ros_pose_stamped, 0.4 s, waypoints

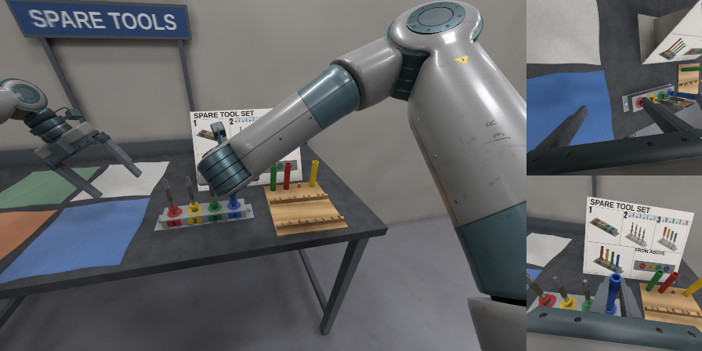R 644 -21 151, 85 -3 -53, -4 -100 0, 21. L 691 308 130, 0 -42 -91, 1 -91 42, 128. Base. Head -11 32. Camera 144 -16 449, 83 -17 -53, -20 -98 0
right_pose: {position: {x: 0.6441, y: -0.0212, z: 0.1507}, orientation: {x: 0.875, y: -0.019, z: 0.483, w: 0.009}}
right_gripper: {position: 0.0209}
left_pose: {position: {x: 0.6913, y: 0.3080, z: 0.1299}, orientation: {x: 0.976, y: 0.006, z: -0.002, w: 0.217}}
left_gripper: {position: 0.1280}
base: {forward: 0.0000, left: 0.0000, turn_left: 0.000}
head: {pan: -0.201, tilt: 0.550}

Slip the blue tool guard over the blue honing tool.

right_pose: {position: {x: 0.6441, y: -0.0209, z: 0.1387}, orientation: {x: 0.875, y: -0.019, z: 0.483, w: 0.008}}
right_gripper: {position: 0.0003}
left_pose: {position: {x: 0.6913, y: 0.3079, z: 0.1299}, orientation: {x: 0.976, y: 0.006, z: -0.002, w: 0.217}}
